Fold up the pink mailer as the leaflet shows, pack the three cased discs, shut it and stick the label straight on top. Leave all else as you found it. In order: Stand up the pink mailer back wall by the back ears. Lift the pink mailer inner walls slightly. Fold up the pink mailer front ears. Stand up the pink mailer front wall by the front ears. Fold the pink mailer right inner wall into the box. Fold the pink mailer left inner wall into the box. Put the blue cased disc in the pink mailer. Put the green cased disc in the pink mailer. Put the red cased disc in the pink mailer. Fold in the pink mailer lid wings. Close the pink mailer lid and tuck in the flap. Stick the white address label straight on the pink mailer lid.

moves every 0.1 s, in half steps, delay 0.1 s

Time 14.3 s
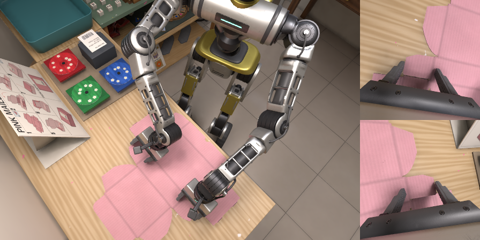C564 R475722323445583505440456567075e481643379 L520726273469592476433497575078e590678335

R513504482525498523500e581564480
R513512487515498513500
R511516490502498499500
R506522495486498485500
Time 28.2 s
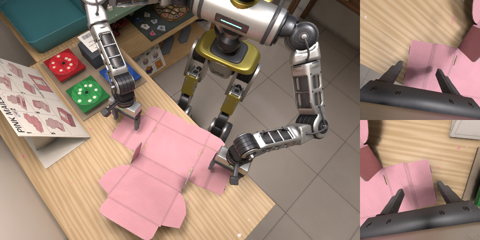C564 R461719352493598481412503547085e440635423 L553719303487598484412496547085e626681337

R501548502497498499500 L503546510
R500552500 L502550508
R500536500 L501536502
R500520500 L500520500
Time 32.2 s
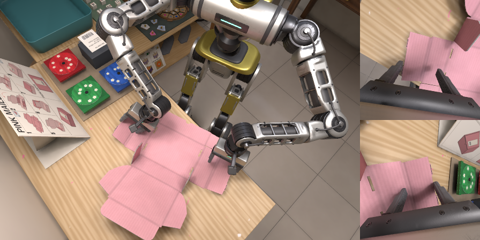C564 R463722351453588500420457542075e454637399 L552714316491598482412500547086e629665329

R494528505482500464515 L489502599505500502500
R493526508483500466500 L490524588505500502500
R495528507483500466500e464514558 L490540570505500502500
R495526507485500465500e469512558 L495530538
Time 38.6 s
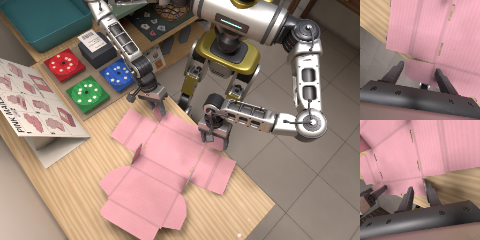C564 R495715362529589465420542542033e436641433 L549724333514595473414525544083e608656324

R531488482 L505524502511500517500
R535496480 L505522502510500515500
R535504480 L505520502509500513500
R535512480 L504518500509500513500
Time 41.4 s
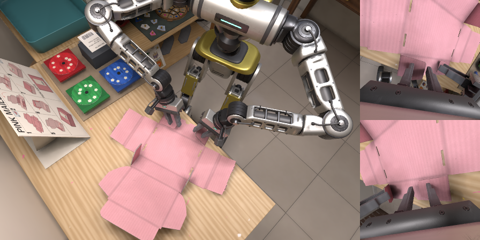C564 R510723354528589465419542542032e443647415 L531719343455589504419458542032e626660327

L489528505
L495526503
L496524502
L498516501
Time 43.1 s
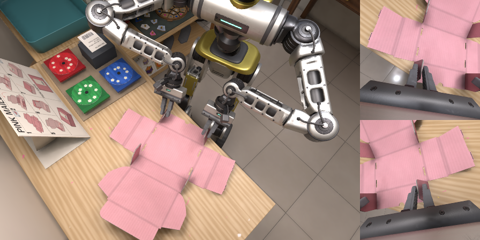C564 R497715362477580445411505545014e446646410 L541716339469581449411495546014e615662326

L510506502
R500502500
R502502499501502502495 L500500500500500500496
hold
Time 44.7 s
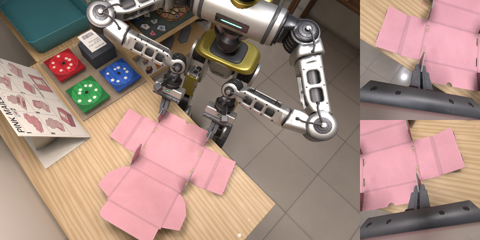C564 R496716362478588457411500546002e445642411 L542716338478588458411500546003e616658325

R495500489522500489500e500478500 L495500489521500488500e496488497
R495502489523500488500 L495502489523500488500e496488497
R493502490523500488500 L495502489523498488500e492488497
R493502490524500486500 L495502489525498488500
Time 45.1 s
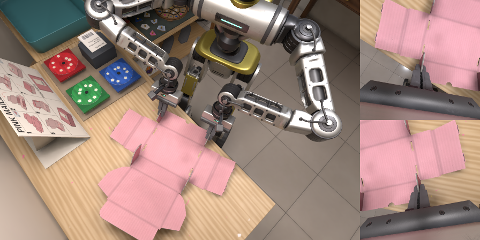C564 R495715360485595472411500546002e445638411 L541715336486595472411500546003e615655324

R492502488524500486500 L494502487525500488500
R494504487523500488500 L494504487523500488500
R494504487523500488500 L493506490522500487500
R494506487523500488500 L493506490522500487500
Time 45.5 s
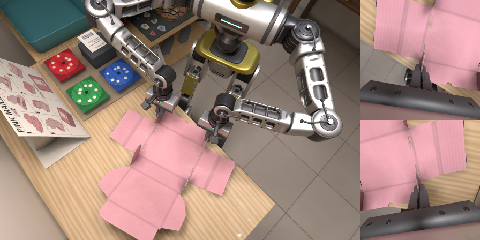C564 R493714357495599491411500546002e446638409 L540714333495600492411500546003e613654324

R494506487522500487500 L495506489523500488500
R495508489522500487500 L495508489523500488500
R495508489521500488500 L495510489522500489500
R495510489520500490500 L495512489519500488500
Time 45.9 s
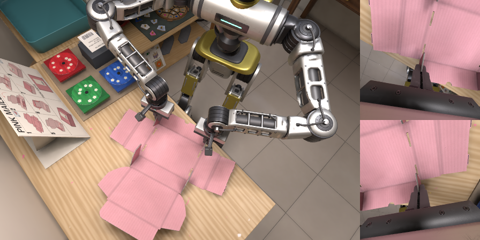C564 R492714355504600506411500546002e448639406 L539714332503600507411500546002e608654324

R494512487520500490500 L494514487520500490500
R490516480513500494500 L490518480513500494500
R486522471 L486524471
R483530466e513510485 L483532466
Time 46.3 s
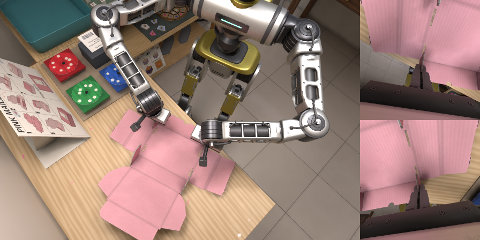C564 R491714353509598518411500546003e451642402 L538714329509598519411500546003e603655324

R483536466 L483538466
R485538470 L486542471496500502504
R488540475 L486544476
R490540480 L490544480
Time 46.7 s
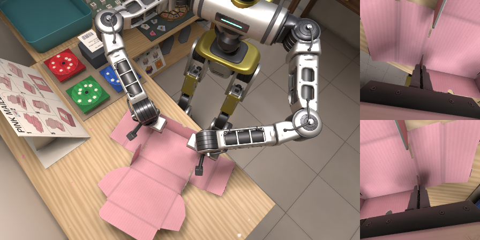C564 R488719347509598518411500546003e454644398 L534718323509598519411500546003e599657325

R493536486 L494540487
R496528493496500502504 L497530495
L500522500496500502523
hold
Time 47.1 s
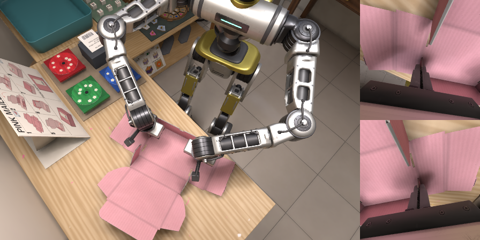C564 R486722344509598517411500546003e455646398 L533722320509598518411500546017e598659325

hold
hold
L499494498
L498458496500508500500
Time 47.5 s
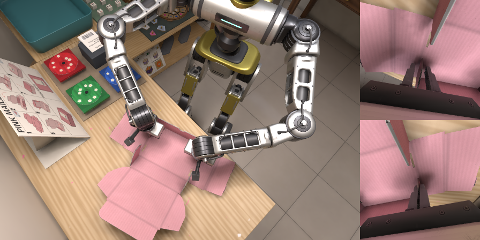C564 R486722344509598517411500546002e455646398 L533724321509598517411500546026e598659325

L498416496501518502500e504454489
L500394496499524503500e505442488
L499400494499528503500e501450493
L494432487500532504500e496464497
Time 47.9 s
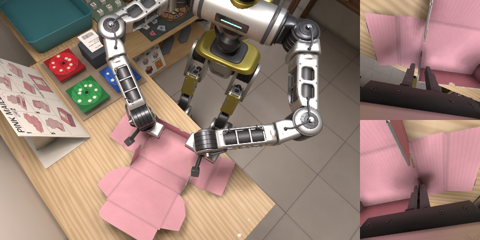C564 R486722344509598517411500546002e455646398 L533704320509598515420499560026e599649323

L489466478500534504500
L488490472499536503500
L486498471498538505500
L486502471498538505500
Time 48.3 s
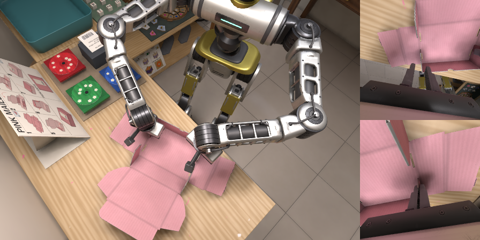C564 R486722344509598517411500546002e455646398 L531699316510599512436497577026e596646324

L486502471498536505500
L486502471498536505500
L486500471498538505497
L486500471498538505500
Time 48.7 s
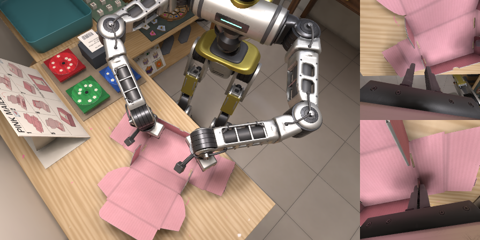C564 R486722344509598517411500546002e455646398 L528699309508599508462496593023e593646324

L486500471498536505500
L486502471500536504500
L486502471500538504500
L486502471498538505500
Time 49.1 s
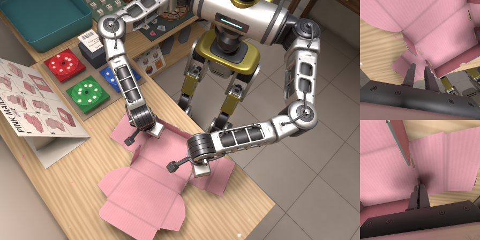C564 R486722344509598517411500546002e455646398 L526699304507600506486495599023e589645325

L486500471496536506500
L484500472498536505500
L487500473498538505500
L489502478498538505500
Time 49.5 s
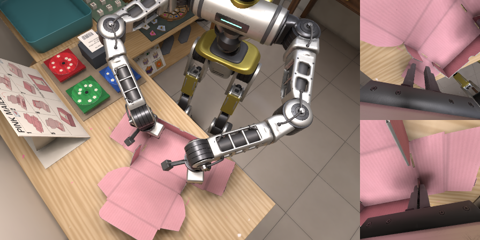C564 R486722344509598517411500546002e455646398 L523698298504600503513497599023e586645326

L493502486498538505500
L495502494497536504500e504494498
L498502496499534503500e508490498
L499502498499522503500
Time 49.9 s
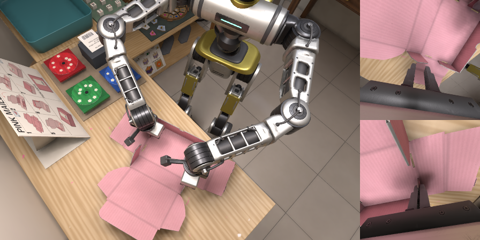C564 R486722344509598517411500546002e455646398 L521698296501600500542499591023e586644326

L499502498
hold
hold
hold
hold
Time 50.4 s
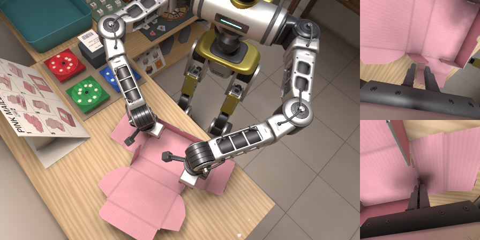C564 R486722344509598517411500546002e455646398 L521699296500600500546500589023e587644325

L498504496
hold
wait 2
L502522499
L503542501501502502500
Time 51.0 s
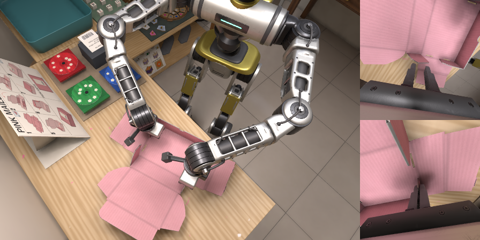C564 R486722344509598517411500546002e455646398 L521699296500600500545500589023e587645325

L504548503
L505538506
L510524515
L514516524501500497500
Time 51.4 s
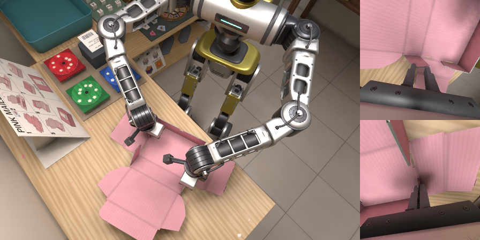C564 R486722344509598517411500546002e455646398 L522706297499600500546501589023e590648325

L518518531
L520522535
L520526535
L518528531
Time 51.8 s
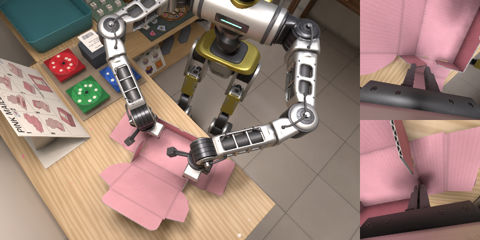C564 R486722344509598517411500546002e455646398 L526707304499600499546501589023e596649324

L517530530
L517532530
L515534526
L513534522
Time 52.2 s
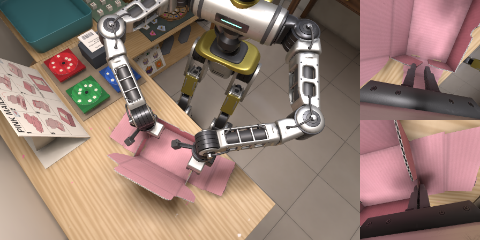C564 R486722344509598517411500546002e455646398 L529710311499600499546501589022e600651323

L511538517
L508538512
R500516500 L505528502
hold
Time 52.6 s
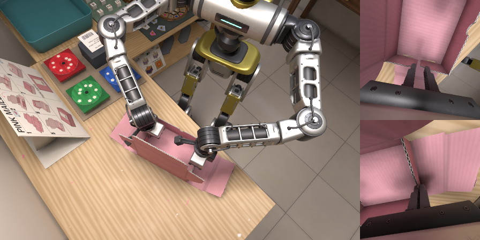C564 R487722344509598517411500546002e455646398 L530714314499600499546501589022e602653324

hold
R498502496
hold
hold
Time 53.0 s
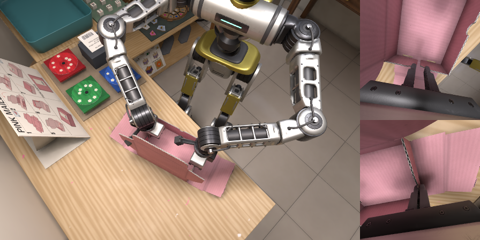C564 R487722344509598517411500546002e455646398 L530714314499600500546500589022e602653324

hold
R499502498
hold
hold
hold
R499502498500500500522
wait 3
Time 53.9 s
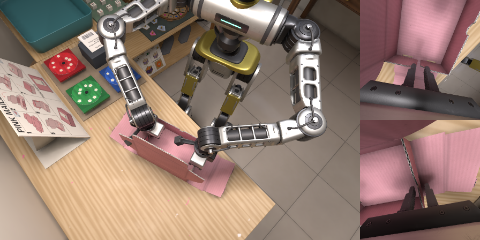C564 R487722344509598516411500546024e455646398 L530714314499600500546500589022e602653324

R499494498
R497460499
R488434504496500497496
R461442515485502492500
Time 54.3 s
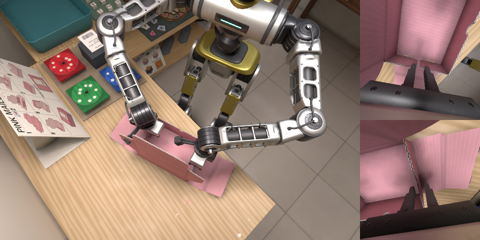C564 R486714344509598515411501546023e453643400 L530714314499600500546500589022e602653324

R434466528473506486494
R418482534468508485500e433496618
R418486532466506486496e444500621
R419486531466506486500e458504619
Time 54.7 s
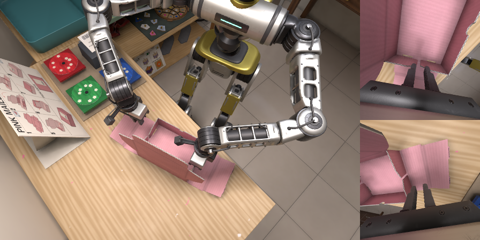C564 R470708351519598492414520547013e439641423 L530714314499600500546500589022e602653324

R420490533468508485496
R421500530469508486500
R428520527469506486492
R449558519474504488500
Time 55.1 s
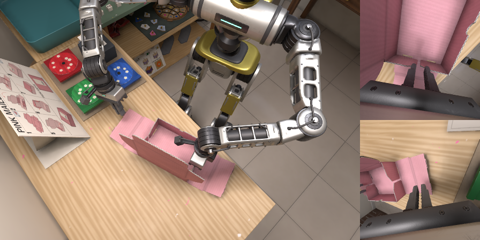C564 R454708358528591468420540544000e435644446 L530714314499600500546500589021e602653324

R469586509480504492500
R487586502489502492500
R499566498494502492500
R508536494
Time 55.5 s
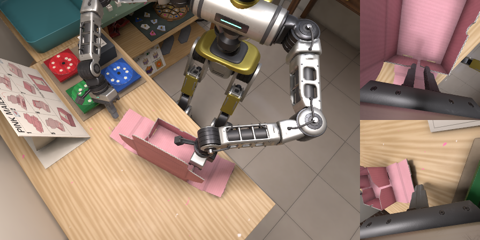C564 R450724359533585459424550541000e436651449 L530714314499600500546500589022e602653324

R515514490
R523502484499500498500e499496485
R531496482498500496500
R532482480498500496500
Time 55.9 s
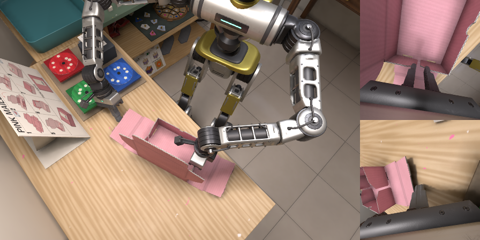C564 R455726357534584457424552540000e436651446 L530714314499600500546500589021e602653324

R539468479500500496500
R543456474498500496500
R547446472496500497500
R548444467495502498500
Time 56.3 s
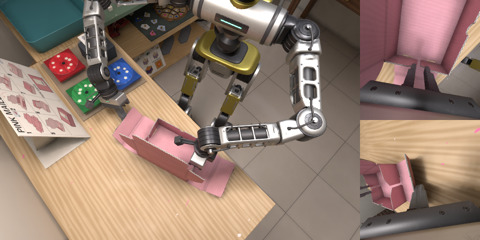C564 R463717353536582456426554540000e435649445 L530714314499600500546500589021e602653324

R556444459490506503500
R564450448483510506500 L503524501
R557460447478514511518e502484472
R548482452478516511500e504492467
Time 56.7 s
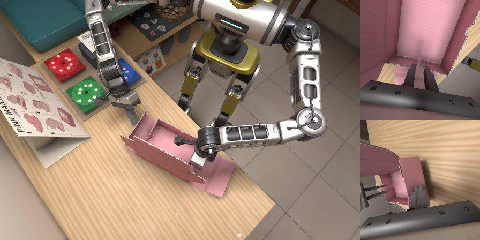C564 R474706344529579446426554540000e436646440 L530714314499600500546501589021e602653324

R538500455478516509540e505506466
R524516459475516503531
R514520464473516500500
R509526469476516505500
